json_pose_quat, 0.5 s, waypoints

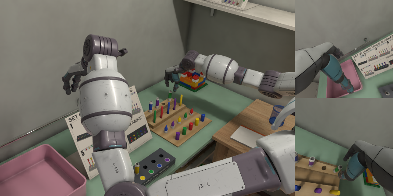R 886 -450 129, -1 0 -100, 96 -26 -1, 28, tips 22 25 153, 22 91 155, 9 54 92. L 752 316 465, 0 0 -100, -100 0 0, 119, tips 22 14 152, 30 -130 154, 6 -130 154. Base. Camera 22 889 1050, 52 -67 -54, -77 -64 6
{"right": {"position": [0.886, -0.450, 0.129], "rotation": [0.002, -0.795, -0.607, 0.006], "gripper": 0.028, "thumb": [0.022, 0.025, 0.153], "index": [0.022, 0.091, 0.155], "middle": [0.009, 0.054, 0.092]}, "left": {"position": [0.752, 0.316, 0.465], "rotation": [0.001, 0.707, -0.707, -0.001], "gripper": 0.119, "thumb": [0.022, 0.014, 0.152], "index": [0.030, -0.130, 0.154], "middle": [0.006, -0.130, 0.154]}, "base": [0.000, 0.000, 0.000]}

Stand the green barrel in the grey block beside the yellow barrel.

{"right": {"position": [0.886, -0.450, 0.089], "rotation": [0.001, -0.794, -0.607, 0.006], "gripper": 0.017, "thumb": [0.022, 0.032, 0.153], "index": [0.023, 0.081, 0.155]}}
